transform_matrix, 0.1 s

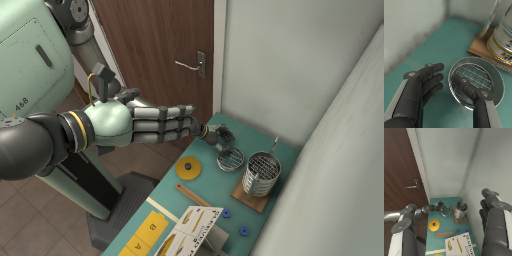R 471 0 648, 35 82 -45, 93 -33 12, 126, tips 0 -75 145, 23 74 147, 0 74 147, -23 74 147. L 562 324 62, 68 28 -68, 28 -95 -11, 16, tips 0 18 145, 23 -17 147, 0 -16 146, -23 -17 147. Base. Camera 657 -249 988, -25 53 -81, 94 35 -6
right matrix: 0.047 0.934 0.353 0.471 0.462 -0.334 0.821 0.000 0.885 0.125 -0.448 0.648; gripper: 0.126; thumb: 0.000 -0.075 0.145; index: 0.023 0.074 0.147; middle: 0.000 0.074 0.147; ring: -0.023 0.074 0.147
left matrix: 0.677 0.278 0.681 0.562 0.111 -0.954 0.279 0.324 0.728 -0.113 -0.677 0.062; gripper: 0.016; thumb: 0.000 0.018 0.145; index: 0.023 -0.017 0.147; middle: 0.000 -0.016 0.146; ring: -0.023 -0.017 0.147
base: 0.000 0.000 0.000

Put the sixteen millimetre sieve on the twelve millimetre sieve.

right matrix: 0.046 0.934 0.354 0.471 0.462 -0.334 0.822 0.000 0.886 0.126 -0.447 0.648
left matrix: 0.672 0.278 0.686 0.563 0.114 -0.955 0.275 0.322 0.731 -0.107 -0.674 0.044; gripper: 0.015; thumb: 0.000 0.016 0.145; index: 0.023 -0.014 0.146; middle: 0.000 -0.015 0.146; ring: -0.023 -0.014 0.147
